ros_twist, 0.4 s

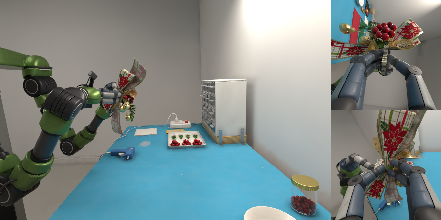R 597 -80 317, 60 80 -8, 74 -59 -31, 3, tips 0 -9 142, 12 16 147, -12 7 144. L 578 -33 315, 41 -91 -3, 9 1 100, 1, tips 0 8 144, 12 -9 146, -12 -9 146. Camera 808 -790 364, -3 99 -17, 100 2 -6

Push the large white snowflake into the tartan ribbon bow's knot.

right_twist: {linear: {x: 0.000, y: 0.000, z: 0.000}, angular: {x: 0.00, y: 0.00, z: 0.00}}
right_gripper: {position: 0.000}
right_thumb: {thumb_x: 0.000, thumb_y: 0.000, thumb_z: 0.000}
right_index: {index_x: 0.000, index_y: 0.000, index_z: 0.000}
right_middle: {middle_x: 0.000, middle_y: 0.000, middle_z: 0.000}
left_twist: {linear: {x: 0.000, y: 0.000, z: 0.000}, angular: {x: 0.00, y: 0.00, z: 0.00}}
left_gripper: {position: 0.000}
left_thumb: {thumb_x: 0.000, thumb_y: 0.000, thumb_z: 0.000}
left_index: {index_x: 0.000, index_y: 0.000, index_z: 0.000}
left_middle: {middle_x: 0.000, middle_y: 0.000, middle_z: 0.000}
